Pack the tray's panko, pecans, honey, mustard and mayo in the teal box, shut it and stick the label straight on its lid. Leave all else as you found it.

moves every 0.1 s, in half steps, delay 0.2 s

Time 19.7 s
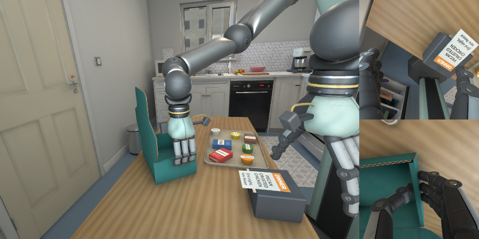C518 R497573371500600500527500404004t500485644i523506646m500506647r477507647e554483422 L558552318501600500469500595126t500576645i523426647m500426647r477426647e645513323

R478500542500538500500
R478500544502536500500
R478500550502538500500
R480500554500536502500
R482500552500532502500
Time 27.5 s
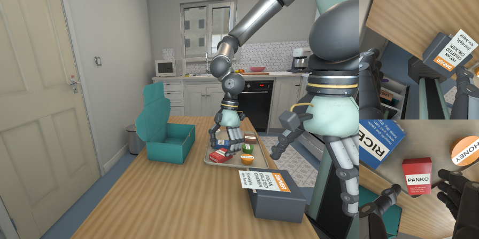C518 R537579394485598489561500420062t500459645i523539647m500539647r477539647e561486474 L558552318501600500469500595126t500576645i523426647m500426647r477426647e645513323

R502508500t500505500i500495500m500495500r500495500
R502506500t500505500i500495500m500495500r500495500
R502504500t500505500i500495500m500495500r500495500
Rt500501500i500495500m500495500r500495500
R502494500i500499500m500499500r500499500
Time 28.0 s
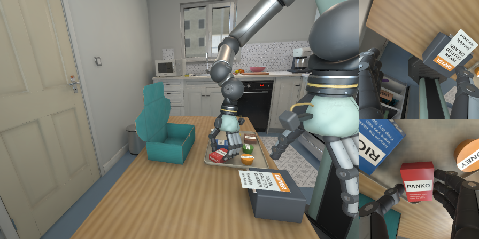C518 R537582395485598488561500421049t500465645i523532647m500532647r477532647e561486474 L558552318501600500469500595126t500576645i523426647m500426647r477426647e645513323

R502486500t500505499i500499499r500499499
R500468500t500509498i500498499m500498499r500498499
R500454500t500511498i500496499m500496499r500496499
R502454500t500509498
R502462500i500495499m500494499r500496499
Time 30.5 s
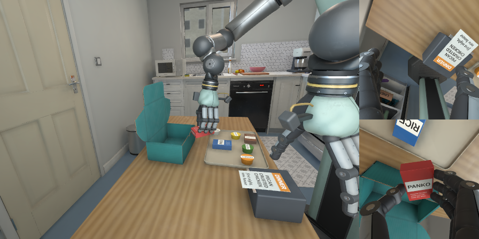C518 R519559412483598497520500402046t500468645i523531647m500532647r477527647e555474483 L558552319501600500469500595126t500576645i523426647m500426647r477426647e645513323

R432490537500536502500e482480494
R426500531500536502500
R424506527500536502500
R424516523500536502500
R436540519500532502500
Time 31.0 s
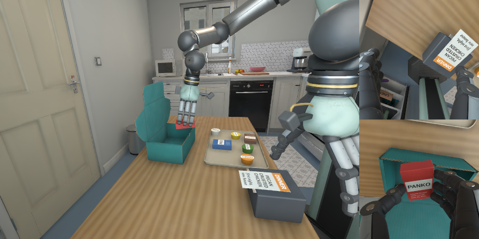C518 R500558422482598503486500401046t500468645i523531647m500532647r477527647e550469481 L558552319501600500469500595126t500576645i523426647m500426647r477426647e645514323

R456562510500524502500
R480580506500514502500
R496588502
R504572500
R506546498t500506499i500495499m500495499r500500499
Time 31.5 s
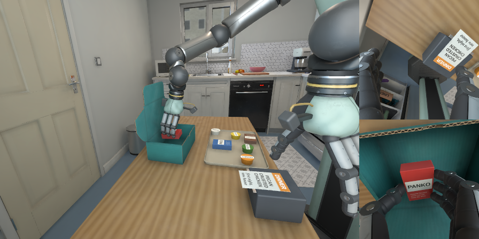C518 R489576425483598506466500406046t500468645i523531647m500532647r477527647e549475470 L558552319501600500469500595126t500576645i523426647m500426647r477426647e645514323

R504524498t500502500i500498500m500498500r500500499
R504510500t500499500i500501500m500501500r500500501
R504508500r500501501
R504508500i500502500m500502500r500502502
R504510502t500500499i500502500m500502500r500503501
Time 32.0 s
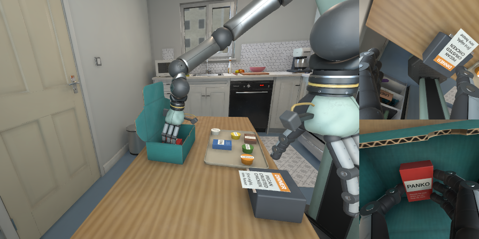C518 R489582425481598506467499406049t500465645i523532647m500532647r477526645e550477468 L558552318501600500469500595126t500576645i523426647m500426647r477426647e645514323

Rt500498500i500504500m500504500r500506502
Rt500495500i500505500m500505500r500512502
Rt500495500i500504500m500503500r500515502
Rt500497500i500502500r500514502
R504504502t500499500r500510501
R504498498502500500500t500501500r500502500
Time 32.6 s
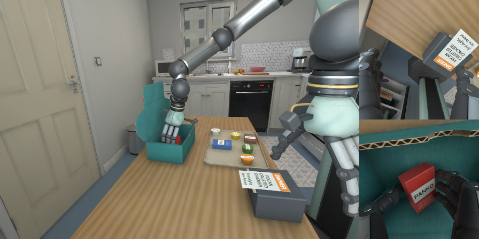C518 R489583425482598506467499406059t500461645i523537647m500537647r477539647e551478468 L558552318501600500469500595126t500576645i523426647m500426647r477426647e645514323

Rr500496500
Rm500499500r500494499
hold
R502486500
R502468500
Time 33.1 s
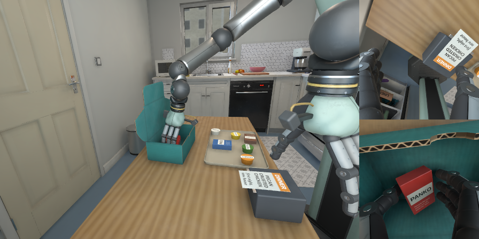C518 R490583425482598506467500406058t500462645i523537647m500537647r477538647e551478468 L558552319501600500469500595126t500576645i523426647m500426647r477426647e645514323

R502442500
R502418498t500499500m500501500
R522414500t500496500i500504500m500504500r500504500
R552422502t500492500i500508500m500508500r500507500
R578450501502500502500t500489500i500511500m500510500r500511500
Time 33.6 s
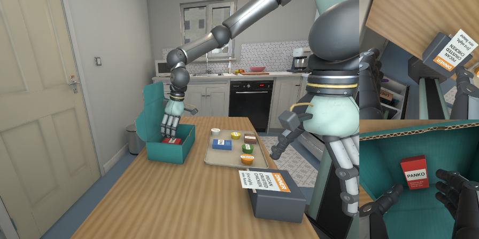C518 R491567425482598506467500406059t500461645i523537647m500538647r477537646e550473475 L558552319501600500469500595126t500576645i523426647m500426647r477426647e645514323

R596476501t500488500i500512500m500512500r500512500
R604498501t500487500i500512499m500512500r500512500e520498536
R606510501500502498500e518494532
R604516503r500505500e522502526
R604516503e526510524
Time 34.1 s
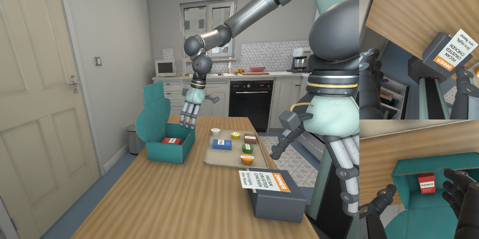C518 R516561426480598507466500406089t500446645i523553647m500553647r477553647e556471487 L558552319501600500469500595126t500576645i523426647m500426647r477426647e645513323

R604516505i500501500e526514522
R606514505
R604514507
R604514507
R602514507
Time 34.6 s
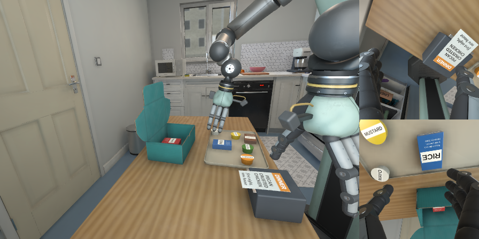C518 R544566428481598507466500406093t500444645i523555646m500555647r477555647e564475493 L558552319501600500469500595126t500576645i523426647m500426647r477426647e645514323

R604514507
R600514507500502500500
R596512507
R576508505498500498500
R554506504
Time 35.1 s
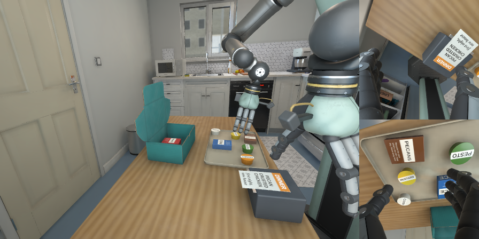C518 R571570430481598507465500406093t500444645i523555646m500555647r477555647e572480496 L558552319501600500469500595126t500576645i523426647m500426647r477426647e645514323

R530504502e504502500
R512500500e496500496
Re500498498
hold
hold
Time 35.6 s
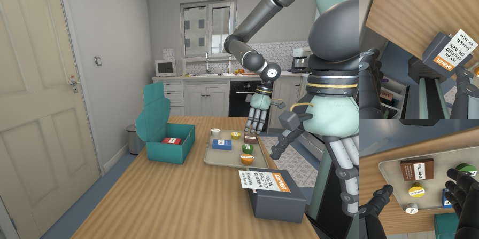C518 R579571430482598506466500406094t500444645i523555646m500555647r477555647e574480497 L558552318501600500469500595126t500576645i523426647m500426647r477426647e645514323

R502504500500500496500
R502510500498500490500
R500516500494500486500
R500522500492500482500
R500528500492500482500
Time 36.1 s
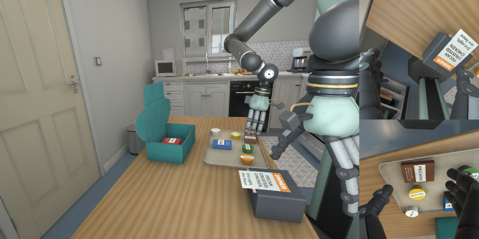C518 R579573430488599505466500406094t500444645i523555646m500555647r477555647e574478499 L558552318501600500469500595126t500576645i523426647m500426647r477426647e645513323

R500532500494500484500t500502500i500497500m500499500r500498500
R502530500496500490500t500506500i500494500m500496500r500495500
R502524500t500505500
R504516500500500500500i500494500m500496500r500495500
R504510500t500502500i500494500m500496500r500495500
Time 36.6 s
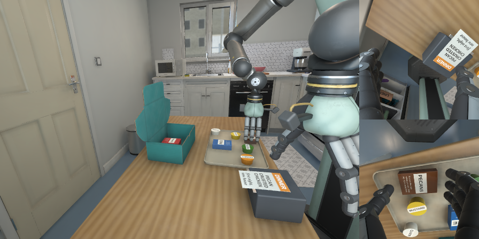C518 R579581430500600500466500406087t500447645i523551646m500552647r477551647e575477500 L558552319501600500469500595126t500576645i523426647m500426647r477426647e645513323

R502506498i500494500m500496500r500495500
R502506498t500502500i500494500m500496500r500495500
R502506500t500503500i500495500m500496500r500495500
R502504500t500504500i500495500m500496500r500495500
R502502500t500505500i500495500m500495500r500495500
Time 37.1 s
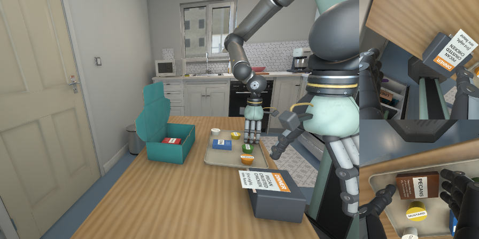C518 R579584430500600500465500406080t500449645i523543646m500547647r477545647e575479500 L558552319501600500469500595126t500576645i523426647m500426647r477426647e645513323

Ri500500501m500495500r500495500
R502494500t500499500i500501500m500495500r500499500
R502484500t500499500m500495500
R502468500m500495500
R502454500m500500499
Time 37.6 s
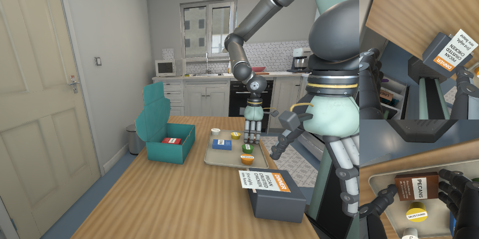C518 R579583430500600500466500406073t500451645i523542647m500541647r477542647e575478500 L558552319501600500469500595126t500576645i523426647m500426647r477426647e645513323

R500454498t500505500i500498500m500499500r500498500
R500462498t500509500i500496500m500498500r500496500
R502480500t500512500i500495500m500496500r500495500
Rt500510500m500495500
Ri500495500m500494500r500494500
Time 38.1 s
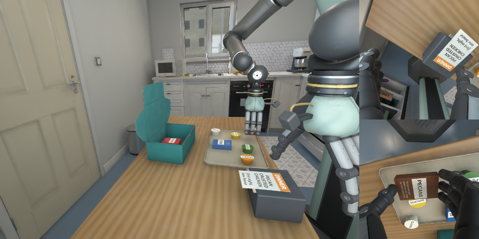C518 R579573430500600500466500406070t500453645i523541646m500541647r477541647e574475501 L558552319501600500469500595126t500576645i523426647m500426647r477426647e645513323

Rm500493499
R498498498
R484494496500502500500m500494499
R464490496500506500500
R436482495500510500500e472486490
R414476495500514500500e466482486
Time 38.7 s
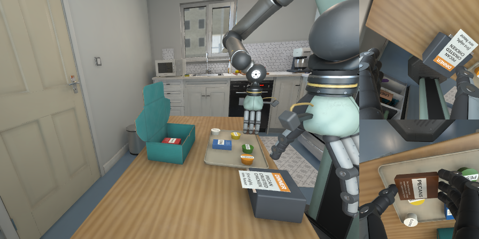C518 R575572430500600500464500407069t500453645i523540647m500540647r477540647e572475500 L558552319501600500469500595126t500576645i523426647m500426647r477426647e645513323

R398474493500516500500e466482484
R398474493500516500500
R398474493500514500500
R398474493500514500500e460482474
R396474493500516502500e452472468
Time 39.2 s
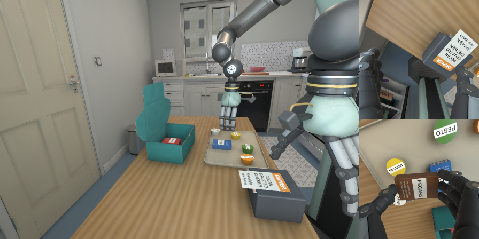C518 R548566428500600500451500413069t500453645i523540647m500540647r477540647e563470496 L558552319501600500469500595126t500576645i523426647m500426647r477426647e645513323

R394474493502516502500e450466466
R396476493500516502500e456474462
R398480493500516500500e458478458
R396482493500516500500e458478450
R396488493500516502500e461486444
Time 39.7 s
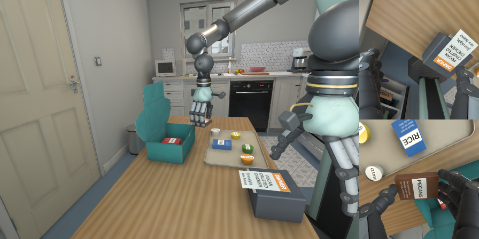C518 R519560427501600500438500421069t500453645i523540647m500540647r477540647e551463487 L558552319501600500469500595126t500576645i523426647m500426647r477426647e645514323

R400508493500516502500e467500436
R414532495502514502500e473512430
R450562498502510502500e485526436
R484582500
R502574502
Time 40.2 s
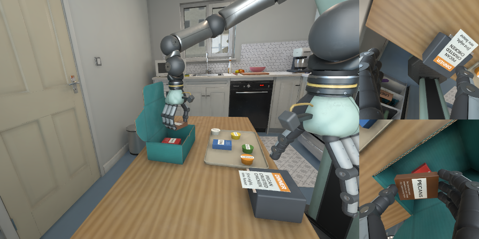C518 R494566425501600500428501431069t500453645i523540647m500540647r477540647e543464470 L558552318501600500469500595126t500576645i523426647m500426647r477426647e645514323

R506550502t500507500i500497500m500496500r500496500
R504524500t500502500i500499500m500499500r500499500
R504510498t500499500i500501500m500501500r500501500
R502504500
R502502500t500499500i500501500m500501500r500501500
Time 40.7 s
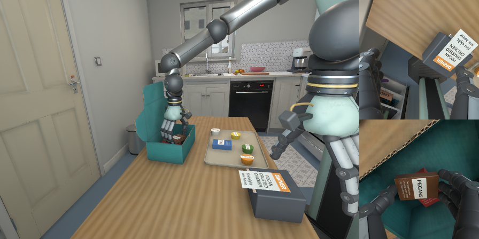C518 R494579425500600500428500431071t500452645i523540647m500541647r477541647e544469465 L558552319501600500469500595126t500576645i523426647m500426647r477426647e645513323

Ri500501500m500501500r500501500
Rt500497500i500503500m500503500r500503500
Rt500497500i500503500r500503500
hold
R502494500t500499500i500504500m500504500r500504500
R502480500t500501500
R502460500t500504500i500498500m500498500r500498500
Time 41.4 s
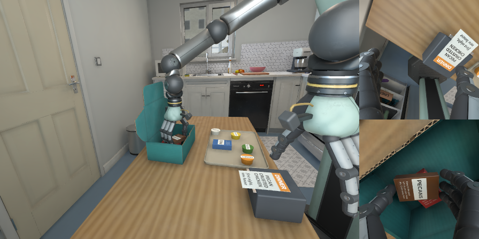C518 R494579425500600500428500431078t500449645i523544647m500544647r477545647e544469465 L558552319501600500469500595126t500576645i523426647m500426647r477426647e645513323

R504440498500492500500t500507500i500496500m500496500r500496500
R508432496500484500500
R518446490500476500500t500505500r500497500
R528464484500468498500t500499500i500499500m500500499r500500499
R536478478500464498500t500502500i500497500m500497500r500498500
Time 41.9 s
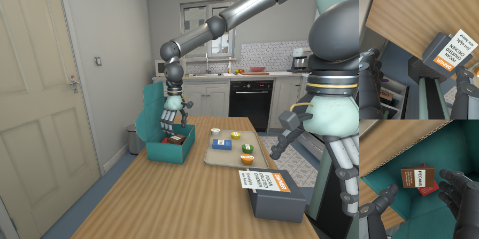C518 R496565424499600500436500423070t500455645i523542647m500542647r477543647e543463472 L558552319501600500469500595126t500576645i523426647m500426647r477426647e645513323

R538486476500464500500t500501500i500499500m500499500r500499500
R540492476500464500500
R542496476500464500500t500505500i500498500m500498500r500497500
R540498478500464498500t500501500i500501500m500501500r500501500
R540500476500464498500r500501500
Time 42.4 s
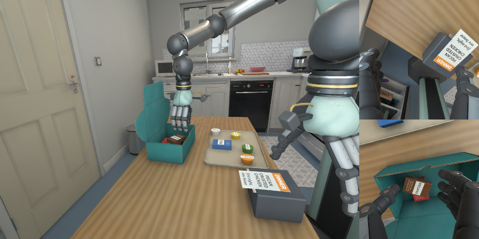C518 R506562418500600500466500406067t500456645i523541647m500541647r477541647e544462474 L558552319501600500469500595126t500576645i523426647m500426647r477426647e645513323

R540500476500464500500i500501500m500501500r500501500
R542502476500464500500
R540504476500464500500
R542504476500464500500
R540504476500464500500
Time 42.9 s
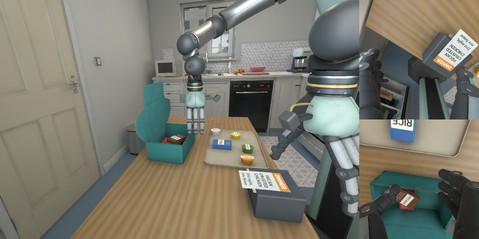C518 R516563412500600500501500400067t500457645i523541647m500541646r477541647e544463473 L558552319501600500469500595126t500576645i523426647m500426647r477426647e645513323

R542504476500464500500
R542504476500464500500
R540506478500464500500
R540506478500464500500
R540506476500464498500
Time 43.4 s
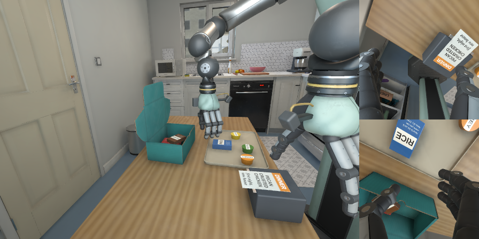C518 R527565405500600500535500406067t500457645i523541647m500541646r477541647e544465471 L558552318501600500469500595126t500576645i523426647m500426647r477426647e645513323

R540506476500464500500
R540506476500464500500
R542506476500464500500
R542506478500464500500
R540506478500462500500
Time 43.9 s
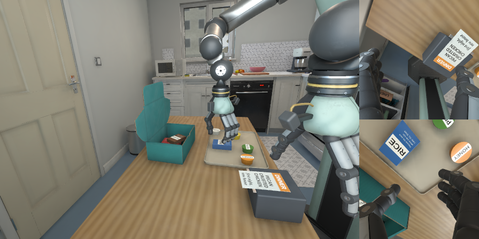C518 R538567399500600500565500424067t500457645i523541647m500541646r477541647e544467466 L558552318501600500469500595126t500576645i523426647m500426647r477426647e645513323

R540506476500464500500
R540508478500464500500
R540508478500464500500
R540506478500464500500e494502470
R538506476500464500500
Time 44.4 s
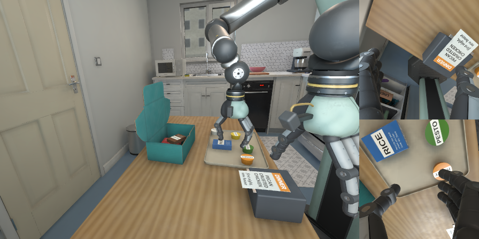C518 R548569392500600500587500452067t500457645i523541647m500541646r477541647e543470460 L558552318501600500469500595126t500576645i523426647m500426647r477426647e645513323

R538506478500466500500
R536506480500468500500
R528504484500476500500
R520502490500484500500
R510500496500492500500
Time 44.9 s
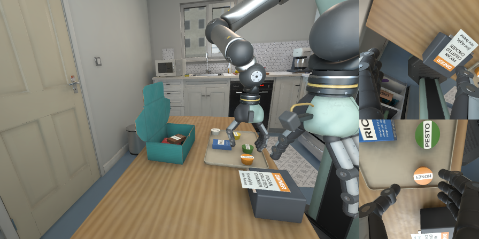C518 R558571387500600500598500480067t500457645i523541647m500541646r477541647e543471453 L558552318501600500469500595126t500576645i523426647m500426647r477426647e645514323

hold
hold
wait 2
R502510502
R502522504
R500532506
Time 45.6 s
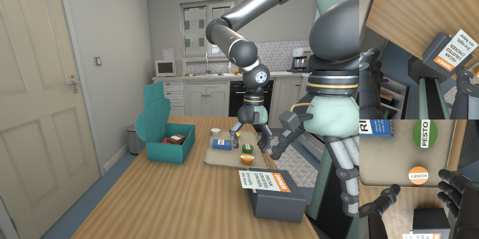C518 R559571386500600500599500483067t500457645i523541647m500541646r477541647e543472452 L558552318501600500469500595126t500576645i523426647m500426647r477426647e645514323

R500536504t500502500i500498500m500498500r500498500
R502534504t500505500i500495500m500495500r500495500
R502524502
R500514500t500505500i500495500m500495500r500495500
R500508500t500505500i500495500m500495500r500495500
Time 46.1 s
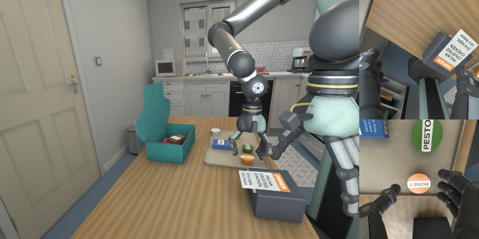C518 R559581387501600500599499483062t500459645i523539647m500539647r477539647e545476452 L558552318501600500469500595126t500576645i523426647m500426647r477426647e645514323

R502504500t500505500i500495500m500495500r500495500
R502504500t500505500i500495500m500495500r500495500
R502504500t500505500i500495500m500495500r500495500
R502504500t500505500i500495500m500495500r500495500
Rt500506500i500495500m500495500r500495500
